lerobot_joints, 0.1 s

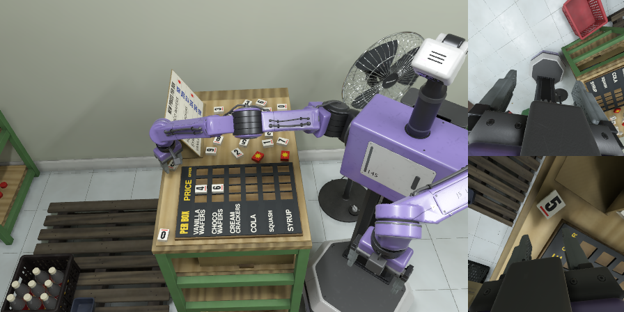R joints 109 31 -55 58 63 -74 49, 387 -724 80, -9 -7 -99, -98 17 8, 53. L joints 159 3 28 78 20 -102 58, 500 100 404, 0 0 -100, 0 -100 0, 94. Torso joints 787. Base. Camera 984 149 1262, -49 -45 -75, -64 77 -5
{"right_j1.pos": 108.6, "right_j2.pos": 30.8, "right_j3.pos": -55.4, "right_j4.pos": 57.9, "right_j5.pos": 62.9, "right_j6.pos": -73.5, "right_j7.pos": 49.0, "right_grip.pos": 56, "left_j1.pos": 159.3, "left_j2.pos": 2.7, "left_j3.pos": 27.9, "left_j4.pos": 78.0, "left_j5.pos": 20.0, "left_j6.pos": -102.0, "left_j7.pos": 58.4, "left_grip.pos": 100, "t1.pos": 786.8, "forward.pos": 0.0, "left.pos": 0.0, "turn_left.pos": 0.0}

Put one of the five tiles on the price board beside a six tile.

{"right_j1.pos": 105.5, "right_j2.pos": 37.9, "right_j3.pos": -52.9, "right_j4.pos": 49.8, "right_j5.pos": 60.0, "right_j6.pos": -74.3, "right_j7.pos": 27.1, "right_grip.pos": 56, "left_j1.pos": 159.3, "left_j2.pos": 2.7, "left_j3.pos": 27.8, "left_j4.pos": 77.9, "left_j5.pos": 20.0, "left_j6.pos": -102.2, "left_j7.pos": 58.4, "left_grip.pos": 100, "t1.pos": 786.1, "forward.pos": 0.0, "left.pos": 0.0, "turn_left.pos": 0.0}
